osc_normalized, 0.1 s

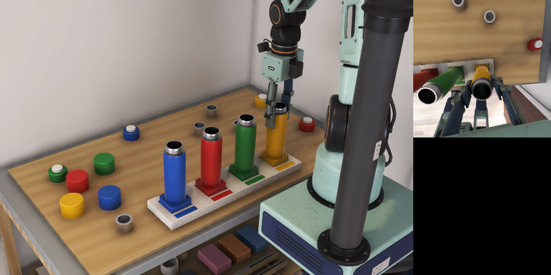R 386 -166 170, 0 0 -100, 17 -99 0, 51. Base. Camera -491 762 864, 67 -53 -52, -61 -79 1

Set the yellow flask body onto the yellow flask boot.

[0.000, 0.000, 0.000, 0.000, 0.000, 0.000, 0.02, 0.000, 0.000, 0.000]
